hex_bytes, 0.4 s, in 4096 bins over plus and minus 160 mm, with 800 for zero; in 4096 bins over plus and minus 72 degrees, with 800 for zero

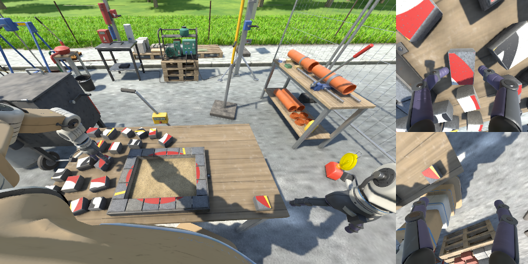R 381 478 91, 0 100 0, 88 0 -47, 126, tips 0 -74 146, 0 74 147. L -521 634 377, 0 100 0, -94 0 34, 57, tips 0 40 146, 0 -34 147. Base. Camera 1485, 0 73 68, 100 0 0

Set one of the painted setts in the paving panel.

8008008008008008000008008008008008008008027FA83C800800800C2B80071A7CF80092779B800800800
